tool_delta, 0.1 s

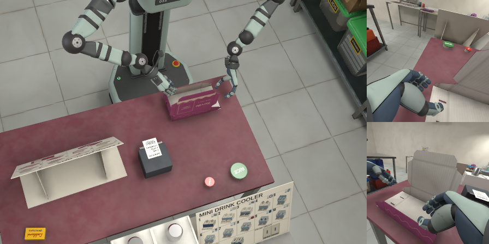R 146 1782 1042, 61 76 22, 40 -6 -91, 17, tips 13 27 103, 17 55 104, 4 57 104, -10 58 103. L 371 1801 1041, -63 61 -48, -76 -36 54, 48, tips 12 -9 105, 18 -70 105, 3 -70 105, -11 -70 102. Base. Camera 1876, 10 90 44, 99 -11 0

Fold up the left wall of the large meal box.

R509497512500501498503t500494502i500503501m500500501r500500500 L496503498502497482501t500500500i500500500m500500500r500500500 B500500500
